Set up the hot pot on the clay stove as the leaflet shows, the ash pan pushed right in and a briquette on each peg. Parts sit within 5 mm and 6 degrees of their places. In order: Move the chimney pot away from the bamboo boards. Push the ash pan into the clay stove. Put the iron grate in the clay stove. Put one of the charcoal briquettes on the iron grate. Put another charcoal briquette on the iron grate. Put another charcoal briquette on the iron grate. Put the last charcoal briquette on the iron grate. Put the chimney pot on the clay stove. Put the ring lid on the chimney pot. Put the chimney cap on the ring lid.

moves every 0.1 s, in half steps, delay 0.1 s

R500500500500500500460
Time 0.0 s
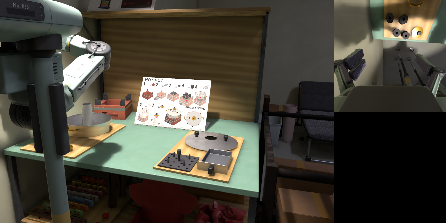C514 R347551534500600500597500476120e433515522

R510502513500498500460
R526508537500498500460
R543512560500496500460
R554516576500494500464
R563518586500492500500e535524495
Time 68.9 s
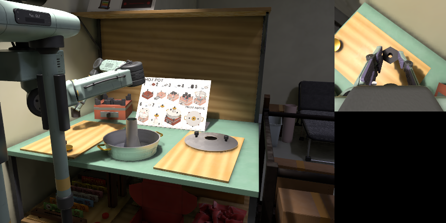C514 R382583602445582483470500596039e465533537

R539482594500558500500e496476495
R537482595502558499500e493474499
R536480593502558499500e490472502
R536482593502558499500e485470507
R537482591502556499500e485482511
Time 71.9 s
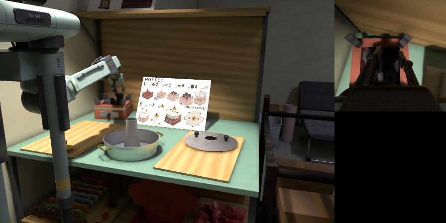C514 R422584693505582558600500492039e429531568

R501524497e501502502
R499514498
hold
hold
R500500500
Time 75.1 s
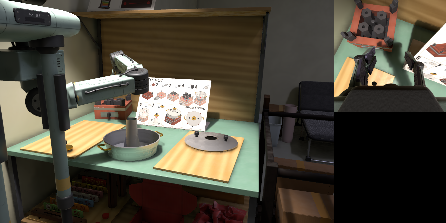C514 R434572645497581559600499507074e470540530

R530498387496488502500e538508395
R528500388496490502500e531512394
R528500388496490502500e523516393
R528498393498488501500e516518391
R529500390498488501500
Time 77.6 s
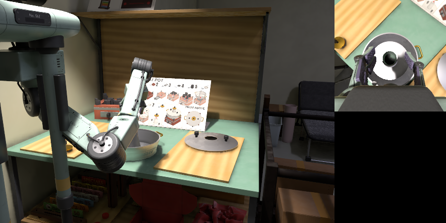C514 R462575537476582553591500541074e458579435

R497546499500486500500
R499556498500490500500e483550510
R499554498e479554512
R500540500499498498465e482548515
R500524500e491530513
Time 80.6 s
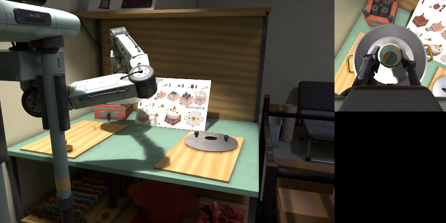C514 R440544605492582556599501513050e479536495

R470448593502516499500e466440588
R472448592502516499500e458444587
R472446592502516499500e451446586
R471448590502516499500e446460588
R471448590502514499500e441482597
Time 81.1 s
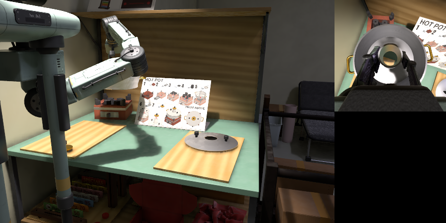C514 R431530630501583556600500498050e469519520

R470448593502516499500e432488601
R471448595502516499500e422490599
R472454592502516499500e413488593
R471468595502516499500e403486582
R470486597504516498500e397486573
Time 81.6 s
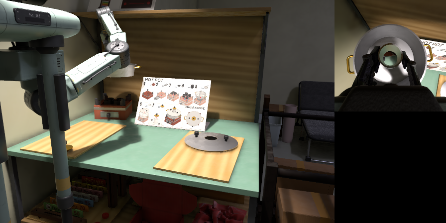C514 R423518655508583555599501484050e448514547

R472520588504516498500e415502559
R477556574502514499500e440522547
R483582565502510499500e465538538
R486590555501508497500e475542531
R488594550499508498500e474544530
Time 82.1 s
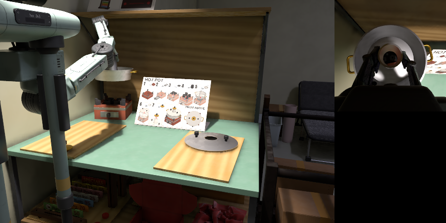C514 R415530677515582555596501472050e428517563

R487586543500508500500e475542527
R492576535500506500500e481538522
R495562522499504498500e490530511
R501546511e498522505
R501528502e508516498
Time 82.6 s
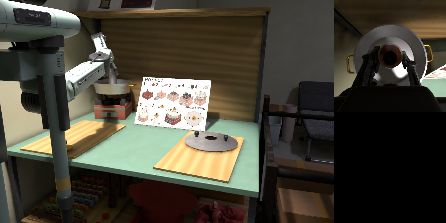C514 R412550687519582554594500467050e422527570

R503510497500500500500e510506498
hold
hold
R500496500
hold
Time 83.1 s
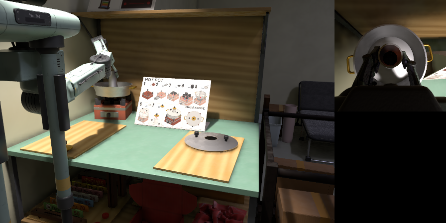C514 R412553687519582553594500467050e423529570

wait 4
R501494497
hold
hold
hold
R500500500502496499500
R500504500502490499500
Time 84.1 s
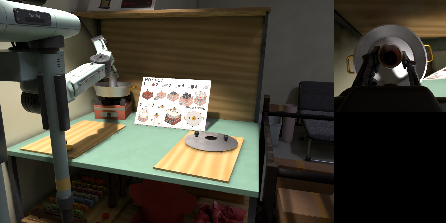C514 R412553687519582553594500467050e423529570

R500508500502486499500
R499512498502486499500
R497520499502490499500
R499522498
R499516498
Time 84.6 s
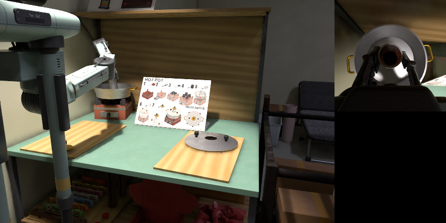C514 R412557687514581557597500476050e428532569

R499510498
hold
hold
R500500500500500500518
hold
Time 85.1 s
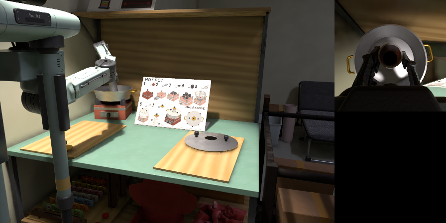C514 R412560687514581557597500477050e429534569

hold
hold
hold
hold
hold
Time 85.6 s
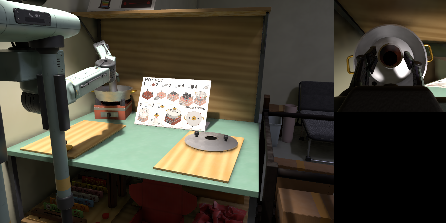C514 R412560687514581557597500477069e429534569

hold
hold
hold
R500502500
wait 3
R500472500
R500442500
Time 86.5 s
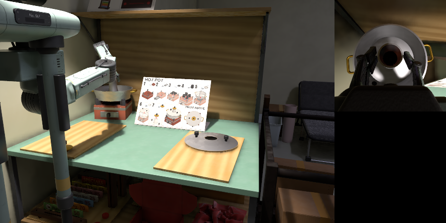C514 R412560687514581557597500477069e429534569

R501412497e468450502
R508406490500500500473e475446494
R535428466500502500500
R561466441
R578498429500502500500
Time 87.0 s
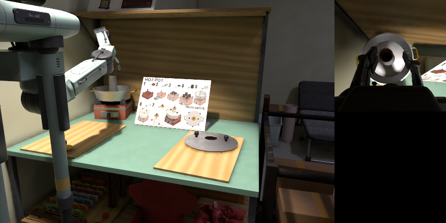C514 R417540682514581557597500476061e426524567

R580514426500504500500e604508435
R579526427
R576532426498502501500
R578536425
R578538425498502501500e572528427
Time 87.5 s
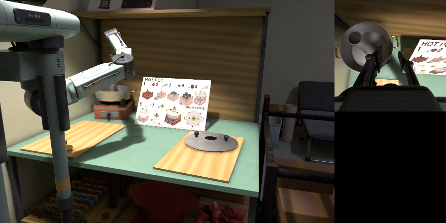C514 R438545662516581557597500474042e453527549

R575536428498504501500e563524425
R578538425e558524421
R578536425498502501500
R577536428498502501500
R577536428
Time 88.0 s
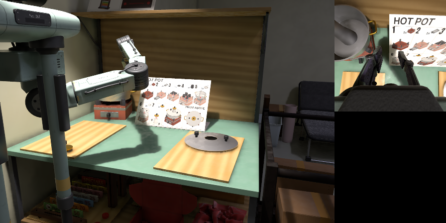C514 R458554642517581556596500472042e470535528

R575534428498502501500e533528423
R575534428498504501500e529528419
R576536426e524530419
R576536426498502501500e519534421
R573534429498502501500e513534424
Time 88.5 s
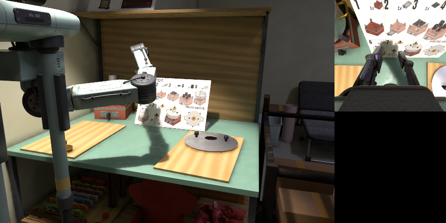C514 R478563622518581556595500470042e479544506

R575534428e509528423
R573534429498502501500
R576534426500504500500
R575532428500504500500
R577534428e494528434
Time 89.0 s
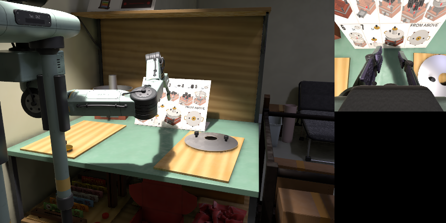C514 R498572602519581555595500467042e481553486

R575534428498502501500e492520440
R576534426
R574534427500504500500
R573534429
R575536428e488520459
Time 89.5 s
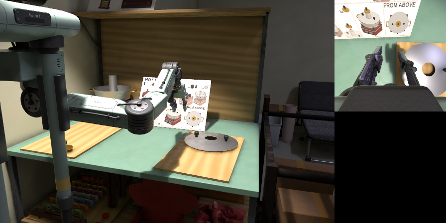C514 R518581582520581555594501465042e478561470

R572536432497502499500e488516464
R567538434497504499500e489518470
R548540452e490520478
R533542467500502500500
R517536484
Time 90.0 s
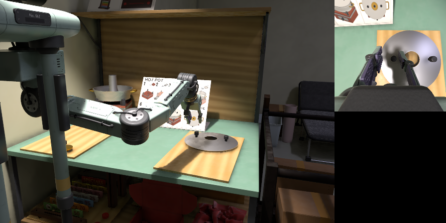C514 R535592566521582554593500464042e475567461

R506526495
R500514500
hold
hold
hold
R501522497
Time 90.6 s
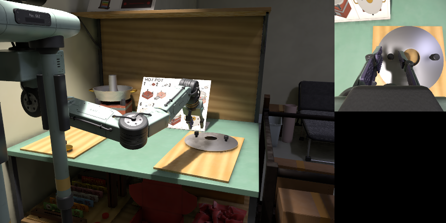C514 R536597565521582554593500463042e474570460

R501544497
R501548497
R500536500500500500468e497510497
R500522500e499502498
R500508500e499502498
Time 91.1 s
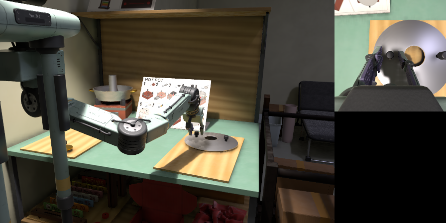C514 R536605565521582554593500463041e473575460

Re498506501
R500500500
hold
hold
R500482500
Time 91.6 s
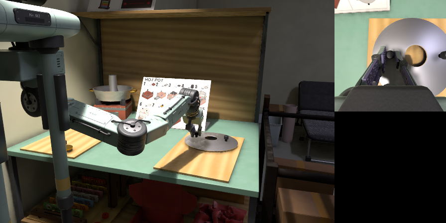C514 R536606564521582554593500463021e472576460

R498462501
R493446503
R488442508499500498500e509464500
R486448508
R486460508
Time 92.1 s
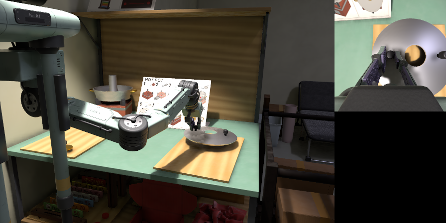C514 R535597565521582553593500463021e474570460

R491478504
hold
hold
hold
R486488513
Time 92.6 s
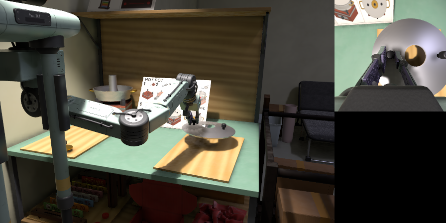C514 R533591566521582553593500463021e475568460

R469476528499498498500
R451462542499496498500
R440454552502496499500e511474524
R432448558500496500500e512464527
R426446560499494498500e513462534
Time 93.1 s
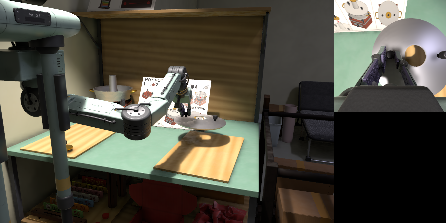C514 R522583576520582554594500465021e476564464

R423444564499494498500e514464544
R425444563502494499500e512460545
R425444563502494499500
R427444562
R425444563500496500500
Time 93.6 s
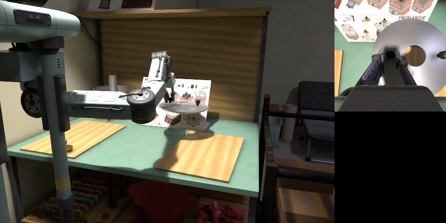C514 R502568593518582555595499470021e480553475

R427446562500494500500e502456558
R427444562501494497500e499452560
R427444562501494497500e495454566
R427446562e491456568
R426444565500496500500e487454572
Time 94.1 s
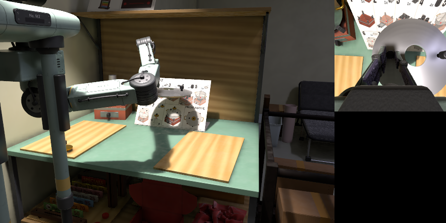C514 R482553610516582555597499474021e480542492

R427446562502494499500e481452570
R423442564502494499500
R425444563501496497500
R425448563501496497500
R421462567502494499500e463464574
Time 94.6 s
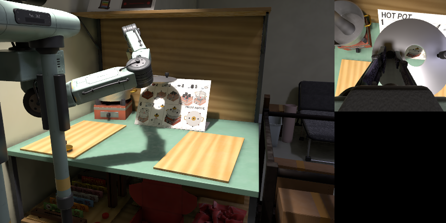C514 R462539627514582556597499478021e475529512

R415480569502494499500e461472573
R414492572501494497500e457480575
R416496571e454484572
R414496572502496499500e449486572
R416498571502494499500e445490571
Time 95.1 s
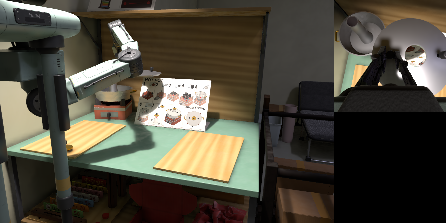C514 R440535647512582556598498482021e463522533

R416500571502494499500e439492569
R414500572502494499500e433492570
R414500572501494497500e426494569
R414498572501494497500e418494566
R416500571e411498560
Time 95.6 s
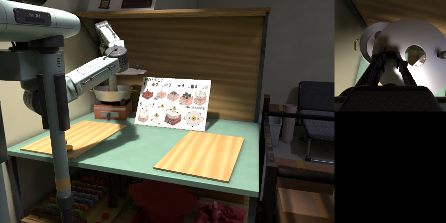C514 R417535666509582557599498488021e446520553

R418498570504496498500e406500558
R418500570502494499500e396502552
R425508563501496497500e396502543
R448526546
R472544526504498498500
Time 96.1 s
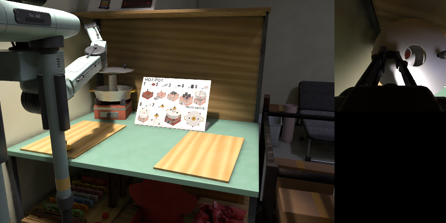C514 R396536684507582557600498492021e419519568

R493544510
R501530502
R502514499
hold
hold
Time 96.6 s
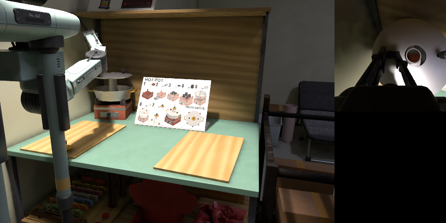C514 R394544686506581558600498492021e418524570

hold
R501514502497502499500
R502528504497502497500
R501544502
R502552499
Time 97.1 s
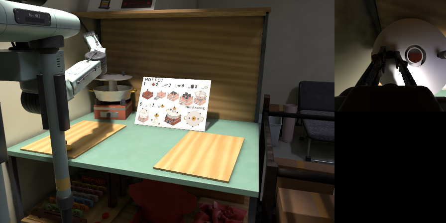C514 R394548687507582557600497492021e418525571

R502554499e523522498
R500556500e519520498
R500546500
R499536498
R499522498
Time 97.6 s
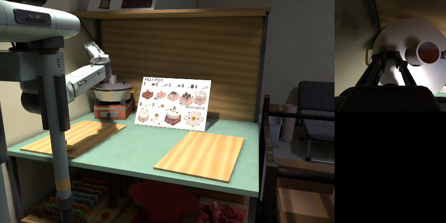C514 R394562687508582557600497491021e423532571

R500512500
hold
hold
hold
R500500500500502500513
hold
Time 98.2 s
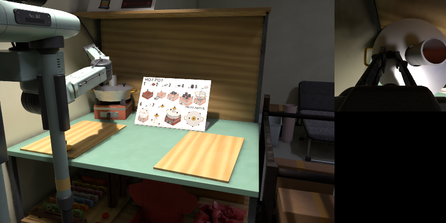C514 R394564687508582557600497492021e424534571

R500500500500500500500
hold
hold
hold
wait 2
R500472500
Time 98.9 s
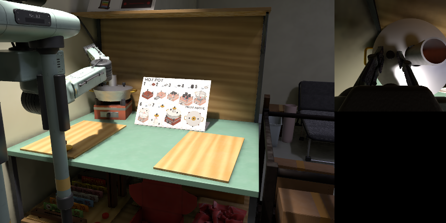C514 R394565687508582557600497491034e424534571

R500438500
R499408498
R499400494500498500500e470448496
R498416468500486500500e519458478
R498446437502470499508e576480463
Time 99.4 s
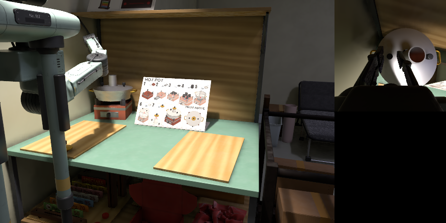C514 R394548687507582557600497492034e419526571

R501488411502458499500e616508447
R499520397501452502500e626528438
R497536392499450503500
R496538390499448503500
R496538390499448503500e585558437
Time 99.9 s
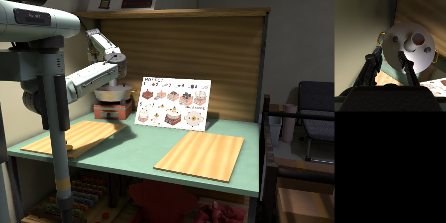C514 R393545663486581557596497528042e446528556

R498540389499448503500e572558441
R498540389499448503500e560562444
R497540387499448503500e553564443
R496540385499448503500
R495538388498448501500
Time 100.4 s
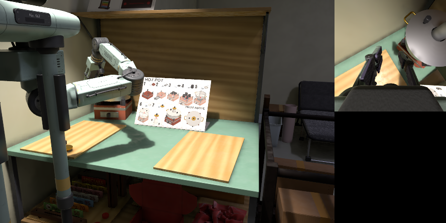C514 R392555634460580545573497569042e465544540

R495538388498448501500e529562452
R497538387497448503500e521562455
R499538386497448503500e516562458
R498538389496448502500e511556462
R497540387496448502500e508554464
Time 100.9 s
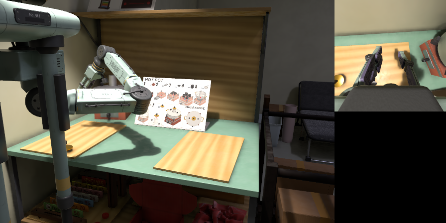C514 R391564604443579523534498594042e472561527

R496540385499446503500e505554463
R498538384499446503500e504552461
R499538388496448502500e500546467
R499538388496448500500e499540470
R498538384496446502500e508518459
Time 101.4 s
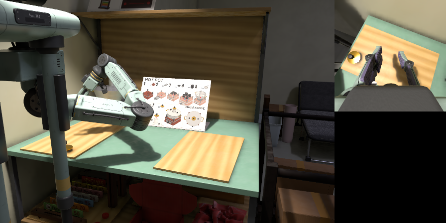C514 R391574574438578494488498599042e473575516

R499538386496448502500e515492451
R500538390498450501500e514484454
R500540390498448501500e515478456
R501542396496452500500e516472458
R501544416496462500500e512474464
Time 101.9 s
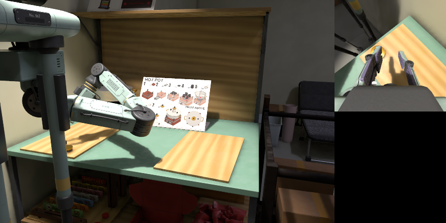C514 R390585545447577466444499583042e476575504

R501542445498474501500e505496473
R499538470e501506482
R499528489500496500500e501496488
R499516498
R500504500
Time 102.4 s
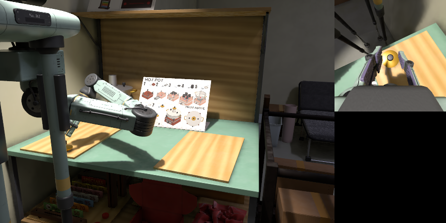C514 R390595531455577454429500570042e478573497

hold
hold
R498524501
R498546501
R497550499498500501500
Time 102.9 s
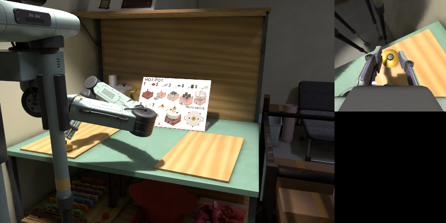C514 R390599531455577454428500570042e478573496

R500538500499500498468
R500522500
R500508500
R500502500
hold
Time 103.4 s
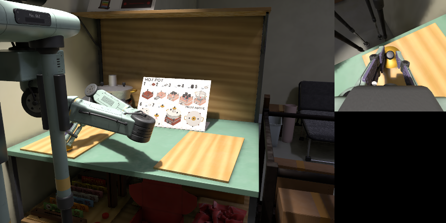C514 R390606531456577454428501570024e476579495

hold
R501480506500502500500e505484506
R502458514500506500500e505472515
R505444540500516500500e508466518
R508442565499526503500e505466522
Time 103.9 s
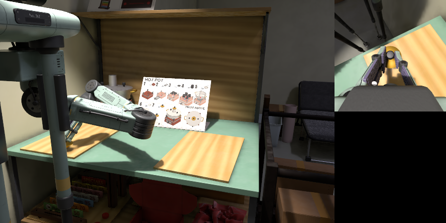C514 R390600534454577455431501572021e477576496

R511446583499532503500e505466524
R509452588500536500500e503472525
R510454590500538500500e501470526
R510456594500540500500e502466523
R511458592501538502500e501466522
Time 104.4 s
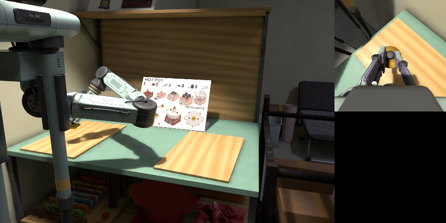C514 R393586557442577471457501590021e478566503

R511456592501538502500e498468525
R512456594502538499500e497466528
R512456594502540499500e495462528
R512456594500540500500e495462527
R514458593501538502500e495458527
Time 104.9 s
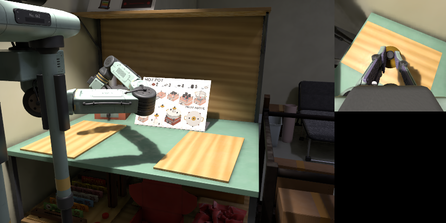C514 R396574582436577493491501600021e478557511

R513456595502538499500
R512456594502540499500
R514456593502540499500e488456527
R514458593503538501500e486456528
R514458593501538502500e482452532
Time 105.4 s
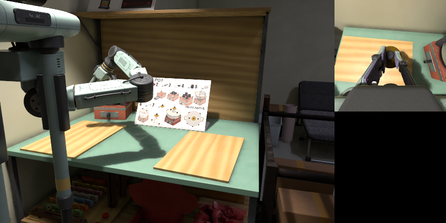C514 R400562607438577516526501597021e475545519

R514458593500540500500
R514456593502540499500
R514456593502538499500e473452537
R514456593502538499500e468448536
R514458593502540499500e465450538
